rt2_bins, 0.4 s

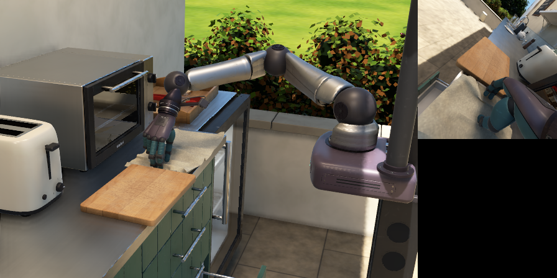R 578 131 925, 2 1 -100, 7 100 1, 44, tips 15 17 124, 24 76 125, 6 76 125, -10 40 66, -22 39 60. Camera 30 1467 1535, 27 -90 -35, -95 -30 3

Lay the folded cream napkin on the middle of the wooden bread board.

0 128 128 128 128 128 128 163 128 132 128 128 124 128 128 125 128 128 128 128 128 128 128
